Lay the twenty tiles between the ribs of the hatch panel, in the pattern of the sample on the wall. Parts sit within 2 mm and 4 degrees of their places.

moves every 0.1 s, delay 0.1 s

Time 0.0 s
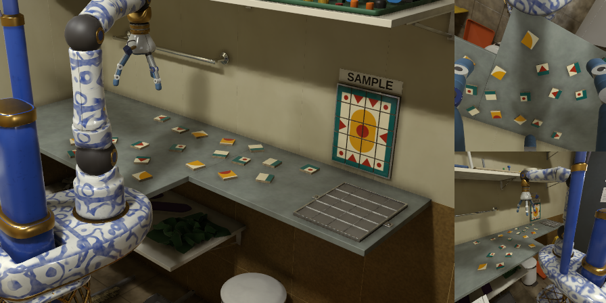C523 R433629697500600501431499573142t500418647i571541647m429541647e410578620

hold
B500496500
B500487500
B501475500
B501463500
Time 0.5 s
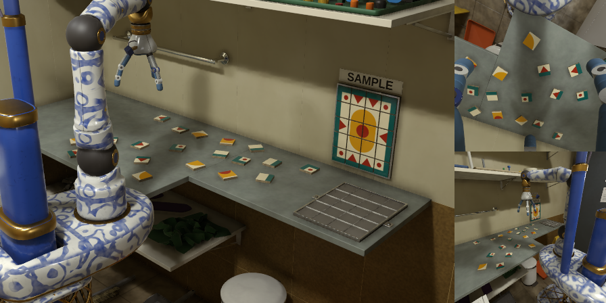C523 R437629694500600501431499573142t500418647i571541647m429541647e414578616

B501454500
B501448499
B502446499
B502448500
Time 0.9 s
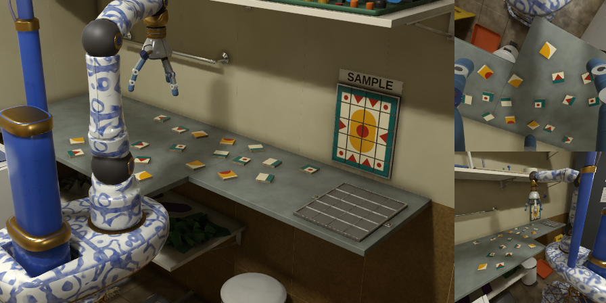C523 R452629679500600501432499573142t500418647i571541647m429541647e428578602

B502454500
B501462500
B501472500
B500485500
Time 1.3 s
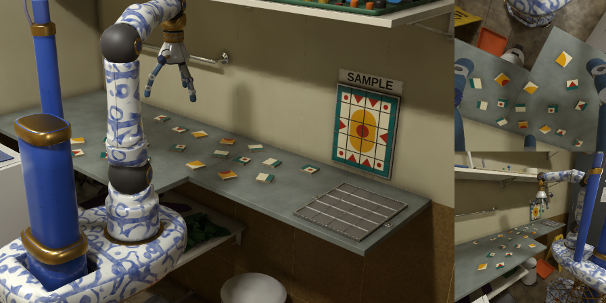C523 R463629667500600501432499573142t500418647i571541647m429541647e440578590

B504492499
B514489500
B524483500
B527480500
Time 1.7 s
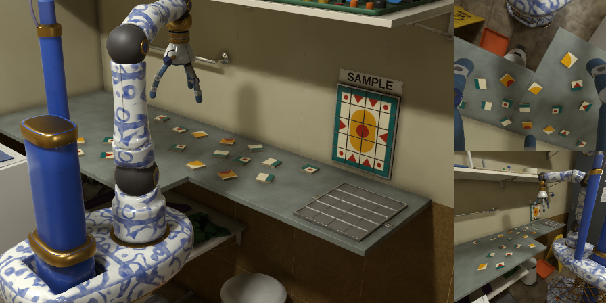C523 R470629667500600501432499573142t500418647i571541647m429541647e447578590

B523483500
B513490500
hold
B502500500
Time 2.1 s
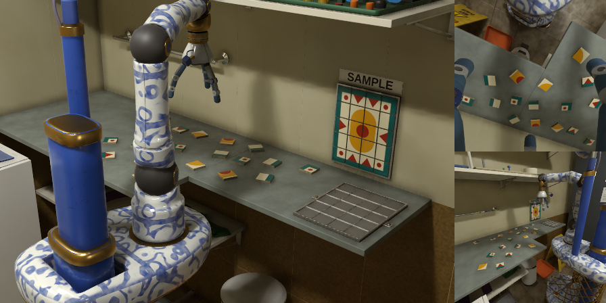C523 R478629668499600501432499573142t500418647i571541647m429541647e455578591

B504500500
B505500500
B504500500
B504500500
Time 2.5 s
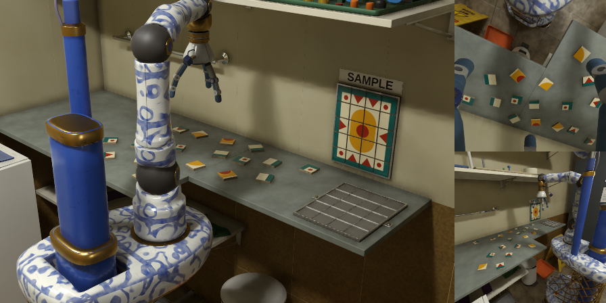C523 R479629669500600501432499573142t500418647i571541647m429541647e456578592

B503500500
B502500500
hold
hold
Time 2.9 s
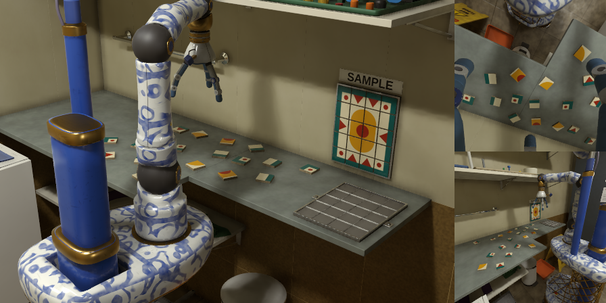C523 R480629670500600501432499573142t500418647i571541647m429541647e457578593

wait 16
R506504502t500503500i497498500m503499500
R512509504t500509500i492496500m507496500
R523516508t500512500i490494500m510494500
R534524513499499501500t500510500i491495500m509494500
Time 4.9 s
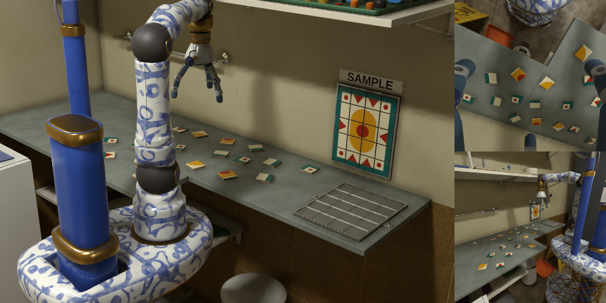C523 R481630670500600502431499572135t500424647i565538647m434538647e457578595

R548533519t500508500i491495500m509495500
R508502506500500501500t500506500i491495500m509495500 B501500500
Rt500505500i491495500m509495500
Rt500506500i491495500m509495500
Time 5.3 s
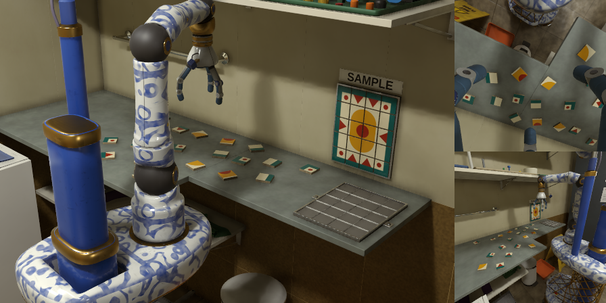C523 R482632670500600502430499572111t500435647i554531647m446531647e457578595

Rt500507500i491495500m509495500
Rt500508500i491494500m509494500
R507502506499500501500t500508500i491495500m509495500
Rt500508500i496498500m504498500
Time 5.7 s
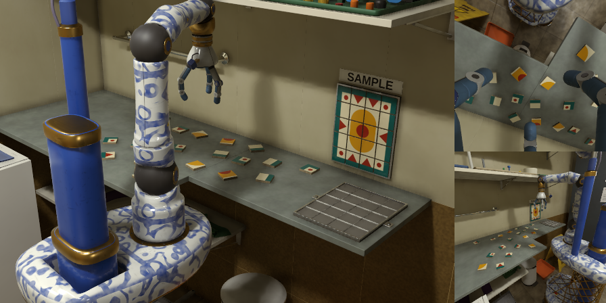C523 R482632670500600502430499572089t500443647i544525647m456525647e457578595

R507502506t500508500i497498500m504498500
R505504504t500508500
R503506502t500500499i495497499m506497499
R501507500t500500499i494497499m506497499
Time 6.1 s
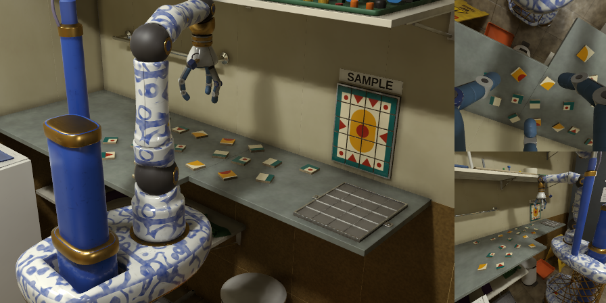C523 R482632670500600502430499572076t500453647i540523647m461523647e457577594

R500508498t500500499i495497499
Rt500502500
Rt500502500
Rt500502500
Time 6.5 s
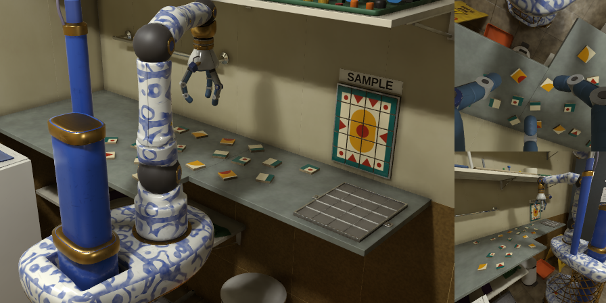C523 R482634670499600501431499572069t500453646i535520646m466520646e457578593

Rt500502500
Ri504503501m495502501 B501500500
hold
Rm496502500 B503500500
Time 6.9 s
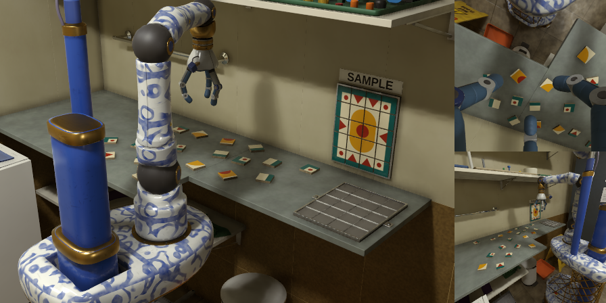C523 R482634670499600501430499572070t500455646i536521646m464521647e457578593

Ri502501500 B504500500
hold
B502500500
hold
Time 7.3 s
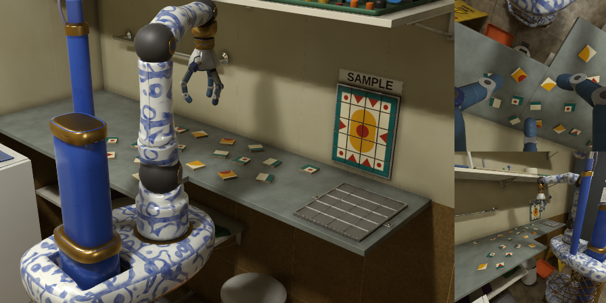C523 R483634670499600501430499572073t500455646i539523647m461522646e458578594

hold
hold
B497500500
B494500500
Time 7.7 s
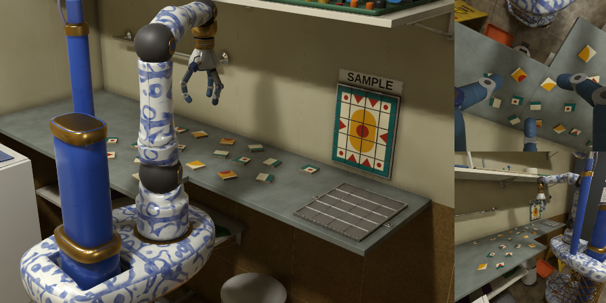C523 R483634670499600501430499572074t500455646i539523647m461522646e458578594

hold
hold
hold
hold
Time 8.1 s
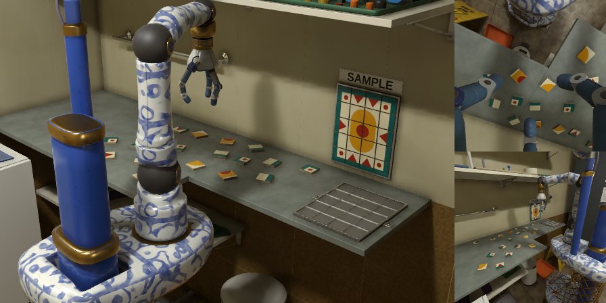C523 R482634670499600501430499572074t500455646i539523647m461522646e457578593

hold
R500500500
hold
hold
hold
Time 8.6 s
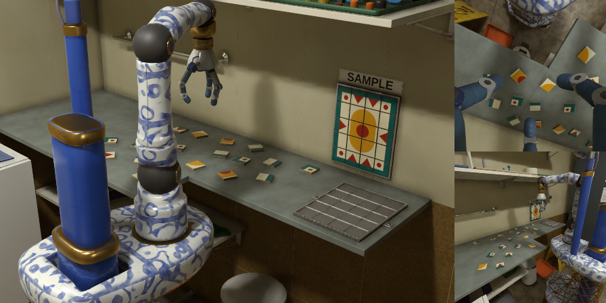C523 R482634670499600501430499572074t500455646i539523647m461522646e457578593

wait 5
R500501500
R500506500
R500512499
R501522499
R503532500500499500500
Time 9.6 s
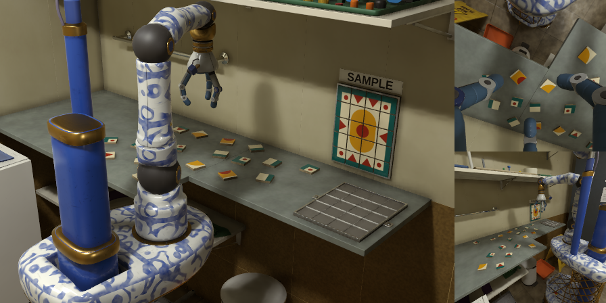C523 R482638670499600501430499572074t500455646i539523647m461522646e457578593

R508541502
R515547504
R522548507
R528545509500499500500
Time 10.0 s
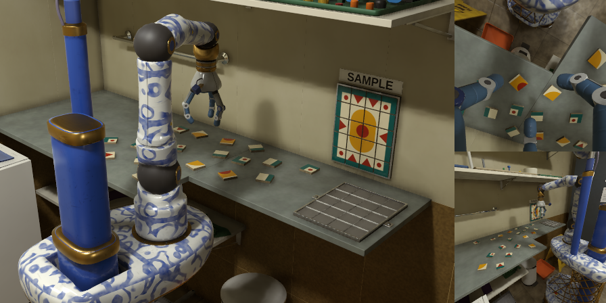C523 R486655671499600500430499571074t500455646i539523647m461522646e458578598

R534540512
R539536514501499499500
R542532516
R544528517
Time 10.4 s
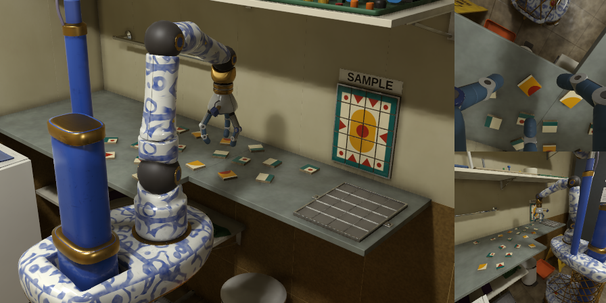C523 R501672676499600500429499570074t500455646i539523647m461522646e464580614

R546525518500499499500
R548522519
R548520520
R549519519
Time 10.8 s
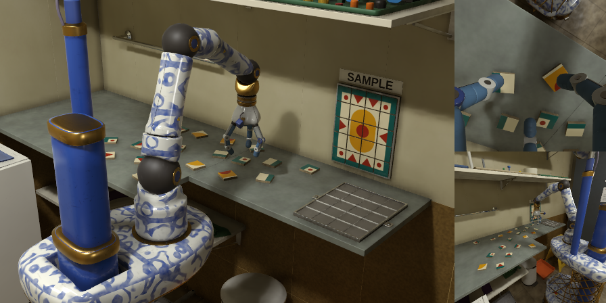C523 R520682684499600499428500570074t500455646i539523647m461522646e474586630

R549517519501499499500
R550516520
R550515520e530530528
R551514520
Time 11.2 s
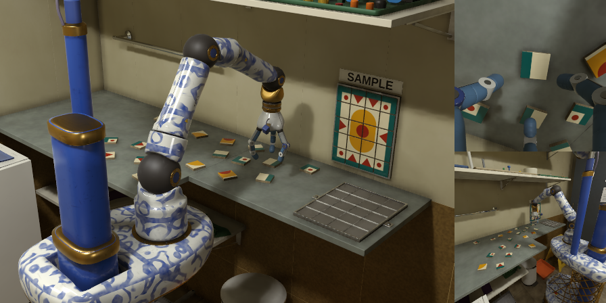C523 R540689692499600499427500569074t500455646i539523647m461522646e487598642

R551513520501499499500
R549513519
R542511517
R534509515
